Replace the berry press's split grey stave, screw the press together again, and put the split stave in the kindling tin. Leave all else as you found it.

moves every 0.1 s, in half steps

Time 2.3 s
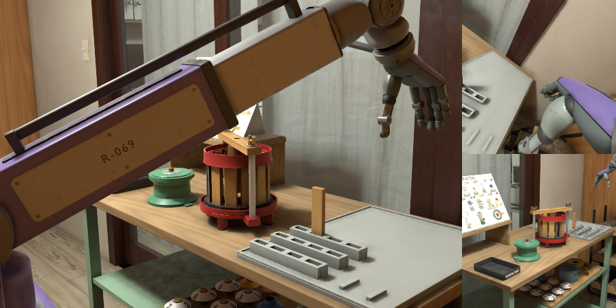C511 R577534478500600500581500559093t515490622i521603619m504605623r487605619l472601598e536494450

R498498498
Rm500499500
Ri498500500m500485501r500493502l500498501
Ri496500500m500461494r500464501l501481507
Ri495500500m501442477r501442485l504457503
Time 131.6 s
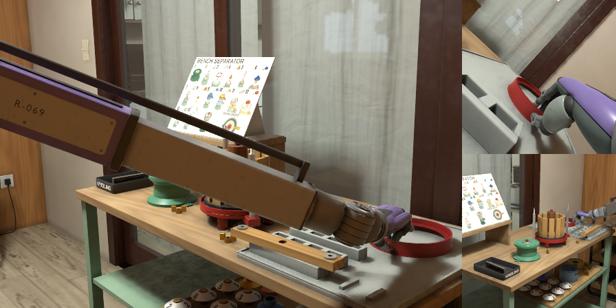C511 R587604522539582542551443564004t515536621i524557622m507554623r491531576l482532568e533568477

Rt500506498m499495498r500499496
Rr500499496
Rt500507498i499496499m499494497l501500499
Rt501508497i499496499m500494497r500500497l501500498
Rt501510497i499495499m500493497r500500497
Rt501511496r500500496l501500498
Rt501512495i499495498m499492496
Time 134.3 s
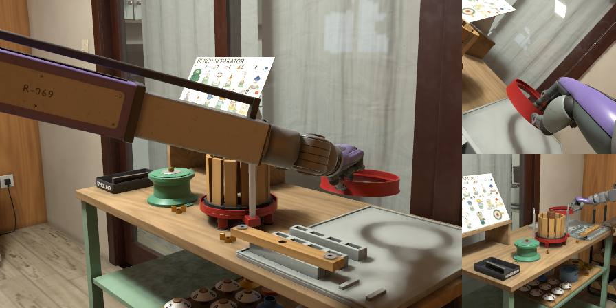C511 R562572536533582547542443571002t514537621i523556621m502552623r492529564l482531557e514540485

R457454520500494498500t500519492m503488493
R457454522502494498500
R457454522502494498500
R457456522502492500500
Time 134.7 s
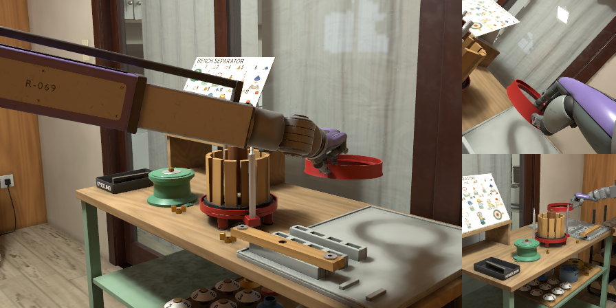C511 R553564541531582548539443572002t514537621i523556621m502552622r492529564l482531557e507532488

R457456520502492500500
R457456520502492500500
R457456522500494500500
R457456522500494498500
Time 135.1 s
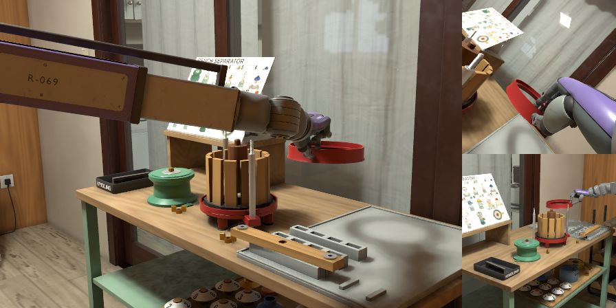C511 R545556545528582549535443574002t513537621i523556621m502552622r492529564l482531557e501525491

R457454520502494498500t500519492m503487492
R457456520502492500500
R459456521502492500500
R459456523502492500500m500488494
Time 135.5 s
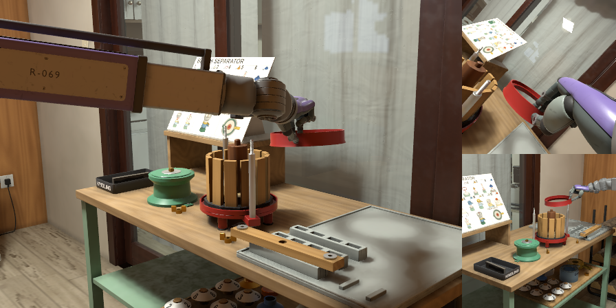C511 R536547550526582551532443576002t513537621i523555621m506552623r492529564l482531557e494518493

R455458522502494498500
R452460524502494498500m498489494
R450466524502492500500
R450474526502490500500
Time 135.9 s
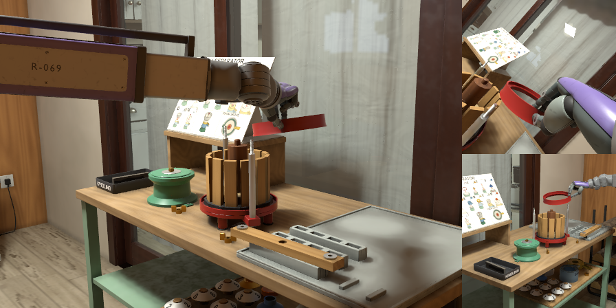C511 R527540555524582552528443577002t511537621i523554621m504554623r492529564l482531557e488512496

R448480527502490500500t504518493m501485492
R446488527502492500500
R444494529502492500500
R444500529500492500500m499487493
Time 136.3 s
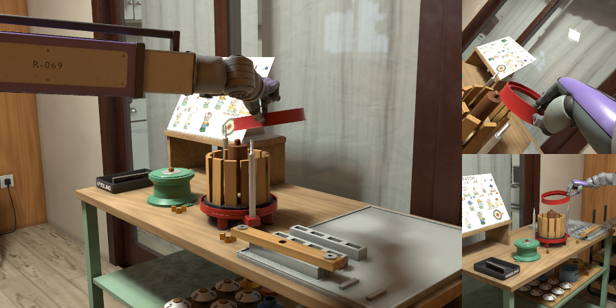C511 R517538560521582553524443579002t511537621i523554621m507553623r492529564l482531557e480510500

R444502529500490500500
R446504527502490498500
R446508527502490498500
R446510527502492500500t505518492m498486492
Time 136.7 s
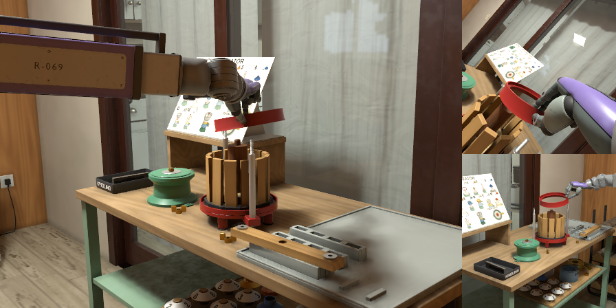C511 R506539566518582554518443580001t511537621i523554621m507553623r492529564l482531557e473511504

R452510524502494500500
R461508519502494500500
R476504511
hold
